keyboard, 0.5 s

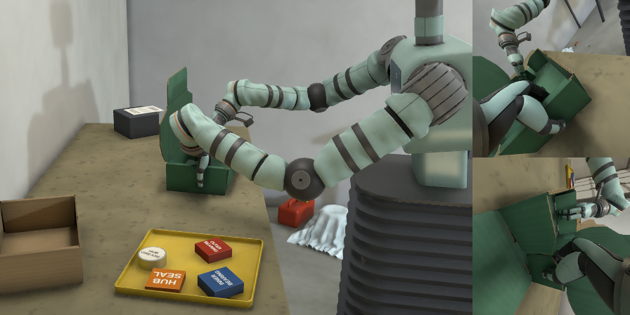R -86 493 1444, -59 80 11, -18 0 -98, 0, tips 11 32 104, 18 42 105, 4 41 103. L -66 507 1236, 0 100 1, -14 1 -99, 32, tips 13 -16 104, 18 -60 105, 3 -62 105. Base. Camera 537, 1 34 94, 100 -4 0

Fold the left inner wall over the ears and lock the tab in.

L> a2 f2 s6 x27 thumb 0 -9 -2 index 0 8 -2 middle 0 5 -1
